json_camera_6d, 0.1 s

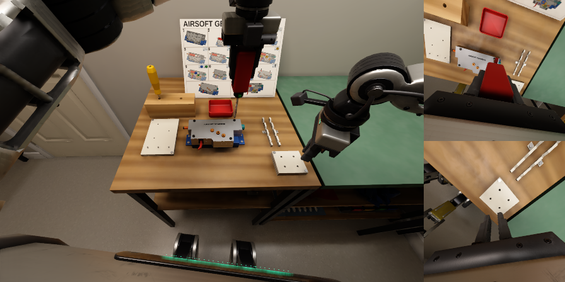R 252 33 398, 0 62 79, 48 -69 54, 16. L 78 -179 396, 0 62 79, 100 -6 5, 42. Base. Head 6 52. Camera 436, 0 -62 -79
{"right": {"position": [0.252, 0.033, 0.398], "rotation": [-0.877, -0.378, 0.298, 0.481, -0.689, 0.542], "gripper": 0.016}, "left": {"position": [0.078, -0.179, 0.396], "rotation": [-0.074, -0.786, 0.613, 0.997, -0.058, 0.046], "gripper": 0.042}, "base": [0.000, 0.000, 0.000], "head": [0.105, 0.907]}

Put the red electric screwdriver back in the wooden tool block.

{"right": {"position": [0.252, 0.034, 0.398], "rotation": [-0.877, -0.378, 0.297, 0.481, -0.690, 0.541], "gripper": 0.016}, "left": {"position": [0.064, -0.200, 0.385], "rotation": [-0.070, -0.787, 0.613, 0.998, -0.055, 0.044], "gripper": 0.032}, "base": [0.000, 0.000, 0.000], "head": [0.104, 0.907]}
